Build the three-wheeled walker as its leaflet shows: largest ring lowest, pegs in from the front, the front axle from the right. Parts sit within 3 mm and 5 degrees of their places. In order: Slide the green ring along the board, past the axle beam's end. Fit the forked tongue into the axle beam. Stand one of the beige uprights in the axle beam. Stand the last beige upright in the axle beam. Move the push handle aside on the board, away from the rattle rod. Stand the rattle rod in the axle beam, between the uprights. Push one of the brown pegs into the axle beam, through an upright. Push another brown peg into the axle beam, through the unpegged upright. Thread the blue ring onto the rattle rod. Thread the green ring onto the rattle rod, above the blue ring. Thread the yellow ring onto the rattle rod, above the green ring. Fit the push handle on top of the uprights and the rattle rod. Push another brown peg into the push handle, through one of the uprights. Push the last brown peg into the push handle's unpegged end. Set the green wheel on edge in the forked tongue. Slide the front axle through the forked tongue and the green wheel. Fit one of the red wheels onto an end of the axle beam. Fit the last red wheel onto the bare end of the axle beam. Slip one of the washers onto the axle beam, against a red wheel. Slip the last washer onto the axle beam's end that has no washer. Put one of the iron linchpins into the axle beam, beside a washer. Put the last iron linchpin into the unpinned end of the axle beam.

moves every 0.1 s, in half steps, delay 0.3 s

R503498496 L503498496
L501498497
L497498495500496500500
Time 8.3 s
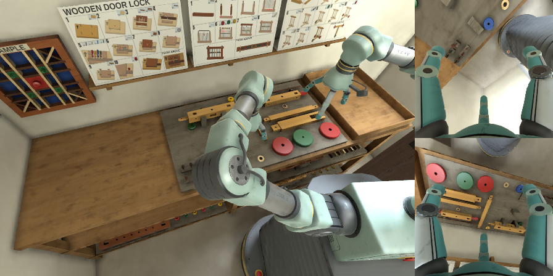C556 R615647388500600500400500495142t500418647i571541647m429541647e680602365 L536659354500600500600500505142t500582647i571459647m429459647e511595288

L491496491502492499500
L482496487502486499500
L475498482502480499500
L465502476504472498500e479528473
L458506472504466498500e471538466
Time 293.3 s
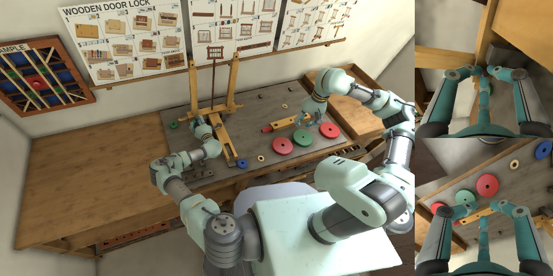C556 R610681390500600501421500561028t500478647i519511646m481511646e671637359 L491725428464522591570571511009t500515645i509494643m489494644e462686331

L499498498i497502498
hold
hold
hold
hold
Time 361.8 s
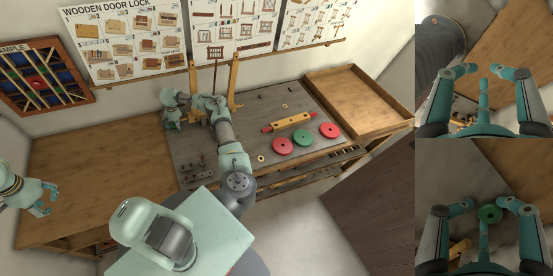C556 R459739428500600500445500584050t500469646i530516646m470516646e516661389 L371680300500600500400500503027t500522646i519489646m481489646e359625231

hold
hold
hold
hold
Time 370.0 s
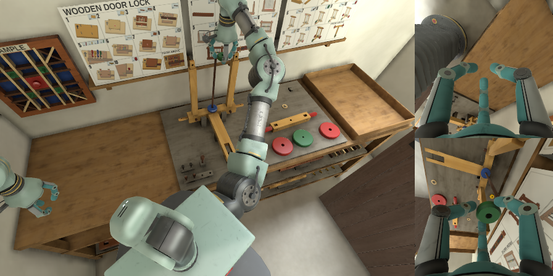C556 R521635440498600507494493600042t500476644i530512645m471512646e549608379 L371680301500600500400500503027t500522646i519489646m481489646e359625231

hold
hold
hold
R499496494
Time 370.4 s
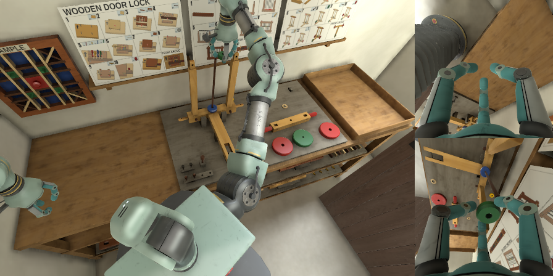C556 R521635440499600508495492600042t500476644i530512645m471512646e549608379 L371680301500600500400500503027t500522646i519489646m481489646e359625231

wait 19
R489496497
R476498497499500498500
R466496500
R462496500497500499500
R466496500497500499500
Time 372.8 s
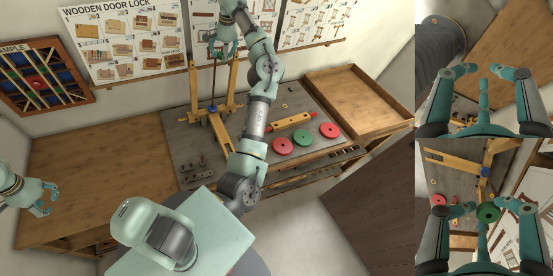C556 R520635440499600507495493600042t500476644i530512645m471512646e548607379 L371679301500600500400500503027t500522646i519489646m481489646e359625231

R475496500
hold
R495496496
hold
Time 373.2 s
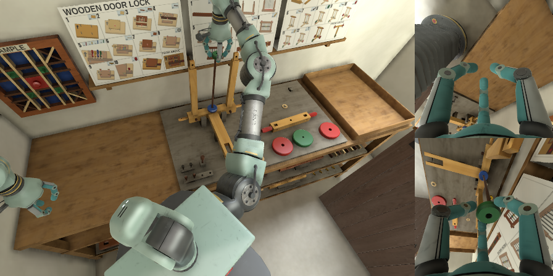C556 R514635441500600506495494600042t500476644i530512645m471512646e542606380 L371680301500600500400500503027t500522646i519489646m481489646e359625231

hold
hold
hold
hold
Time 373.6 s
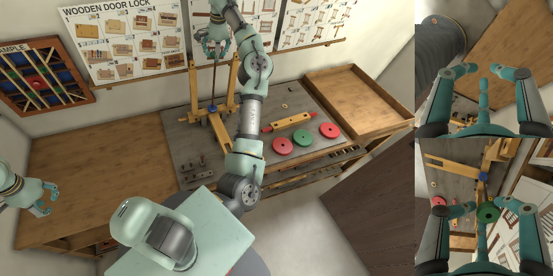C556 R513635441500600506495494600042t500476644i530512645m471512646e541606380 L371680301500600500400500503027t500522646i519489646m481489646e359625231

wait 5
R500498496
R501502497
R499506498502500499500
R501510497
R500512496
R500512496
R500510496
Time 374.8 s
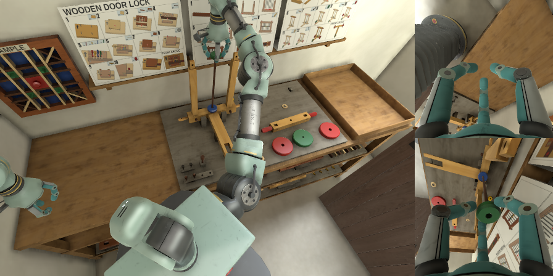C556 R513636441500600506495494600042t500476644i530512645m471512646e542607380 L371680301500600500400500503027t500522646i519489646m481489646e359625231

R500510496
R502510495
R502510495
R502510495
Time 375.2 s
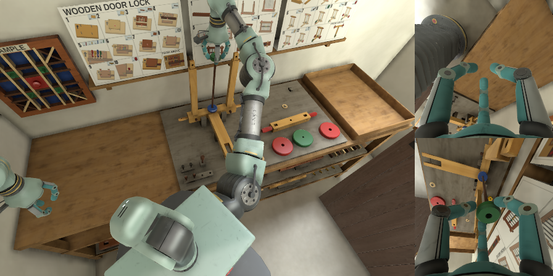C556 R513638441500600506495494600042t500476644i530512645m471512646e543608381 L371680301500600500400500503027t500522646i519489646m481489646e359625231

R500512496
R500512496
R500510496
R500508496
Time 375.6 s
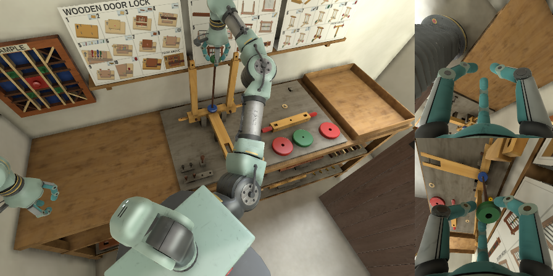C556 R513640441500600506495494600042t500476644i530512645m471512646e545610381 L371680301500600500400500503027t500522646i519489646m481489646e359625231

hold
hold
hold
hold
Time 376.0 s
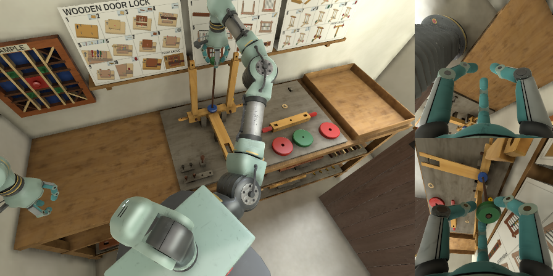C556 R513642441500600506495494600042t500476644i530512645m471512646e546611381 L371680301500600500400500503027t500522646i519489646m481489646e359625231

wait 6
R500500496504500500500
R501506493512500501500
R501516493523500501500
R502524490533500503500
R502530490542500503500
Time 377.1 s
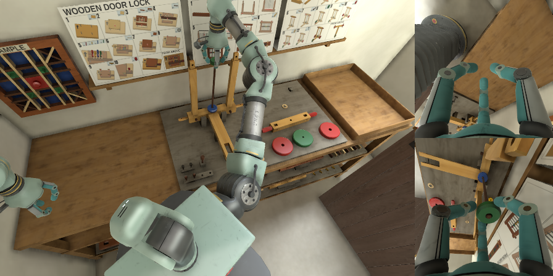C556 R513643441500600507495493600042t500476644i530512645m471512646e548612381 L371680301500600500400500503027t500522646i519489646m481489646e359625231

R502534490547500503500
R500536491549500503500
R498542492548500504500
R498554492540498504500
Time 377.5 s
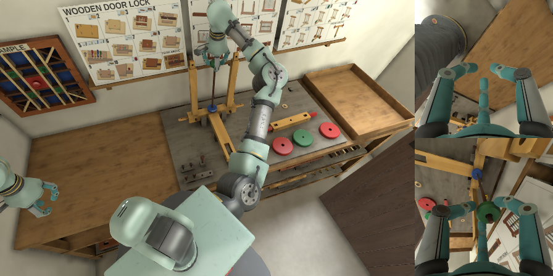C556 R513647441500597525495475597042t500476644i530512645m471512646e561619380 L371680301500600500400500503027t500522646i519489646m481489646e359625231

R498572492530498502500
R498594492519498501500
R499612494510500502500
R500622496
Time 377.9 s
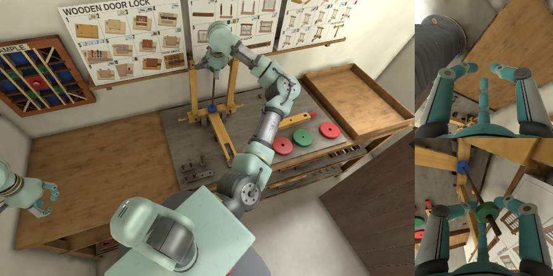C556 R513655441498588548495452588042t500475644i529512645m471512645e571629377 L371680300500600500400500503027t500522646i519489646m481489646e359625231

R500628496
R500628496
R499628494
R499628494
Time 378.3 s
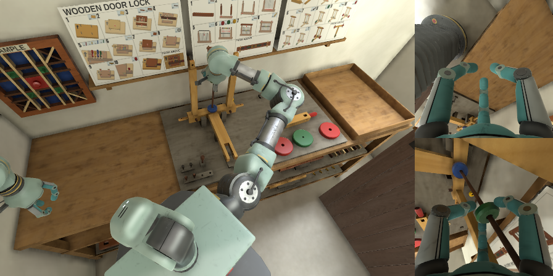C556 R513673441498585553496447584042t500476644i529512645m471512645e575637376 L371680301500600500400500503027t500522646i519489646m481489646e359625231

R500628496m510497497
R500620496m511498497
R500608496
R499584494
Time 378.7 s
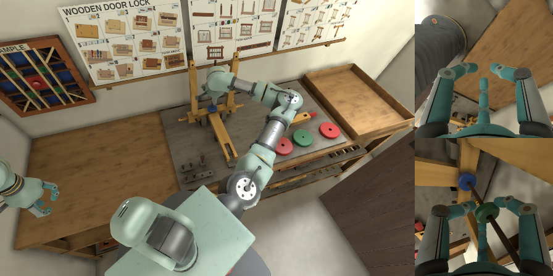C556 R512694441498585553496447584042t500476644i529512645m471512645e576642376 L371680301500600500400500503027t500522646i519489646m481489646e359625231

R500558496
R500530496
R502516495t500496501i489497497m511497497
Rt500493503i488496496m512495496
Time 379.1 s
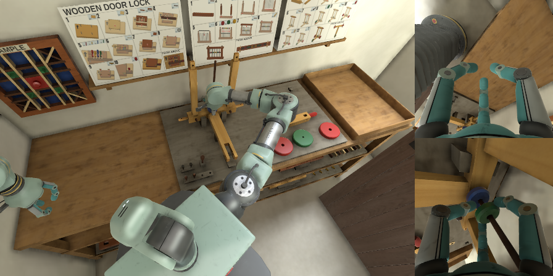C556 R512711441498585553496447584041t500477644i529512645m472513645e575646377 L371680301500600500400500503027t500522646i519489646m481489646e359625231

R501510497499500498500
Rt500491504
hold
hold
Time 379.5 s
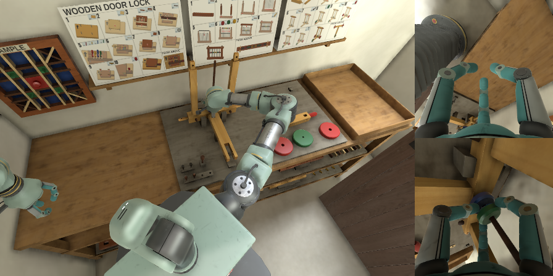C556 R512712440497584554496446584039t500482641i529514646m472514646e575646377 L371679300500600500400500503027t500522646i519489646m481489646e359625231

hold
R502498499500500500500
hold
Rt500491505i487496496m513496496
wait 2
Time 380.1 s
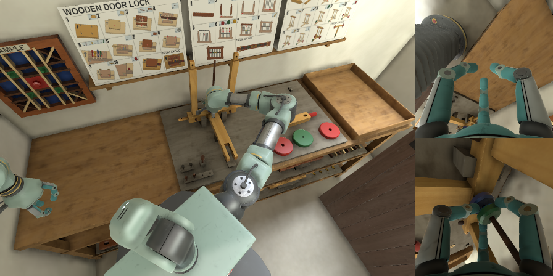C556 R512712441498584554496446584039t500481641i529514645m471514646e575646377 L371680300500600500400500503027t500522646i519489646m481489646e359625231

R501502497
hold
R501498497
hold
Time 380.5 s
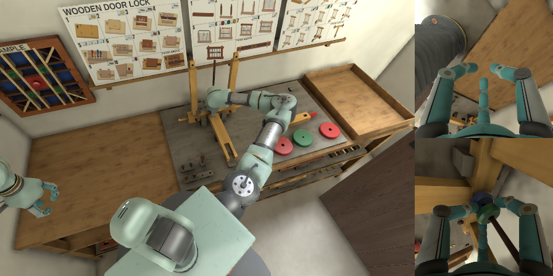C556 R512712441497584554496446584039t500480642i529513645m471514646e575646377 L371680300500600500400500503027t500522646i519489646m481489646e359625231

hold
Ri487498497m513498496
R501500497t500496501i489497497m511497497
R501504497t500494502i491498498m509498498
R503512496t500488503i497502500m503501500
R502512495t500483504i502505501m497505501
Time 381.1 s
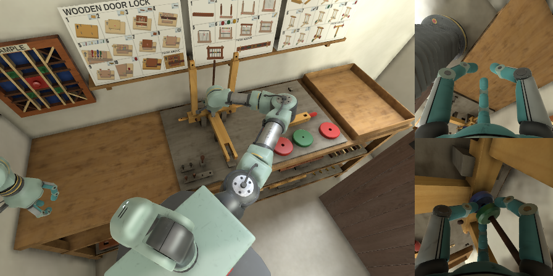C556 R512712441497584554496446584040t500480643i529513645m472513646e575646377 L371680300500600500400500503027t500522646i519489646m481489646e359625231

R502512495t500482505i504506501m496505501
Rt500478506m496505500
Rt500474507
Rt500471507m499501500
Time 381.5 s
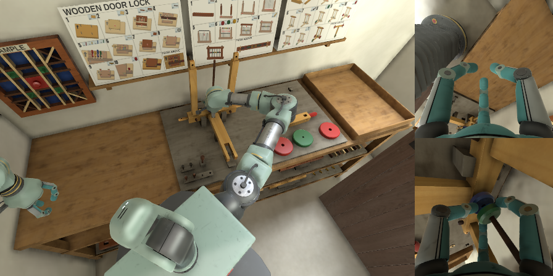C556 R512712441497584554496446584045t500480641i531517646m469517647e575646377 L371679300500600500400500503027t500522646i519489646m481489646e359625231

Rt500467507
Rt500465507
Rt500462507
Rt500461506
